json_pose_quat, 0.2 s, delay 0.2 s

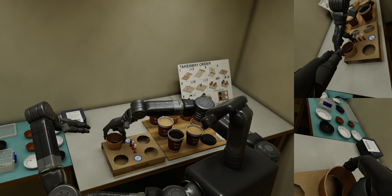R 576 159 91, 0 0 -100, 76 65 0, 77, tips 15 3 124, 24 95 125, 6 95 125, -10 42 56, -22 41 51. L 501 399 220, 0 0 -100, -43 90 0, 30, tips 56 -104 75, 26 -143 96, 4 -153 102, -18 -145 97, -40 -123 85. Base. Camera -311 611 933, 70 -49 -51, -54 -84 7
{"right": {"position": [0.576, 0.159, 0.091], "rotation": [0.001, 0.418, 0.909, 0.000], "gripper": 0.077, "thumb": [0.015, 0.003, 0.124], "index": [0.024, 0.095, 0.125], "middle": [0.006, 0.095, 0.125], "ring": [-0.010, 0.042, 0.056], "little": [-0.022, 0.041, 0.051]}, "left": {"position": [0.501, 0.399, 0.220], "rotation": [0.000, 0.221, -0.975, 0.001], "gripper": 0.030, "thumb": [0.056, -0.104, 0.075], "index": [0.026, -0.143, 0.096], "middle": [0.004, -0.153, 0.102], "ring": [-0.018, -0.145, 0.097], "little": [-0.040, -0.123, 0.085]}, "base": [0.000, 0.000, 0.000]}

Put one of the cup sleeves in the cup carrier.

{"right": {"position": [0.577, 0.160, 0.086], "gripper": 0.063, "thumb": [0.015, 0.006, 0.124], "index": [0.024, 0.093, 0.125], "middle": [0.006, 0.094, 0.125], "ring": [-0.010, 0.043, 0.056], "little": [-0.022, 0.042, 0.051]}, "left": {"gripper": 0.029, "thumb": [0.055, -0.104, 0.075]}}
